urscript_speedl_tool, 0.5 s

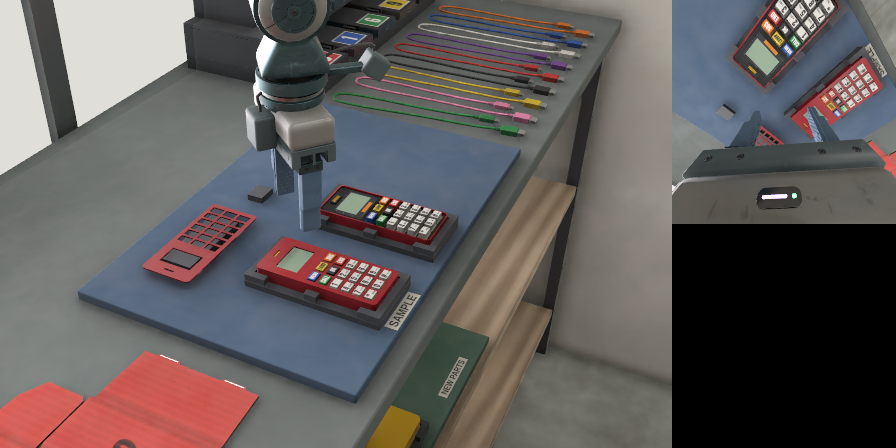R -41 486 750, 1 100 0, 39 0 -92, 66. Camera 556, 0 57 82, 100 0 0

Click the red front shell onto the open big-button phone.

speedl(in_tool([-0.165, -0.069, 0.024, 0.00, -0.02, -1.16]), a=5)
rq_move(101)
